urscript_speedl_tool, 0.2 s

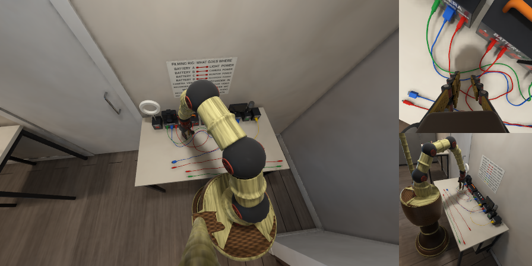R -99 963 506, -1 100 3, 74 -1 67, 29. Base. Head -6 61. Camera 1051, 0 88 48, 100 0 0

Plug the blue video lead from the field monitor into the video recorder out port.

speedl(in_tool([-0.056, -0.144, -0.002, 0.03, -0.01, -0.91]), a=5)
rq_move(200)
set_base([0.000, 0.000, 0.00])
set_head([0.00, 0.00])
